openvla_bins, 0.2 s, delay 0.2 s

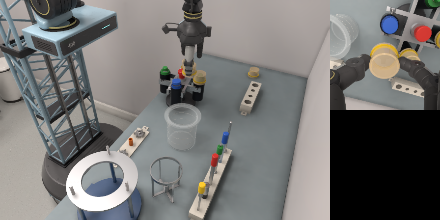R 93 -168 966, 1 76 65, 17 -64 75, 41, tips 0 -34 175, 30 103 173, 0 30 177, -30 95 176. Base. Camera 746, 0 -76 -65

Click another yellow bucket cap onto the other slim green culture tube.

109 114 156 128 128 128 44 128 128 128 128 128 128 128 128 128 128 128 128 128 128 128
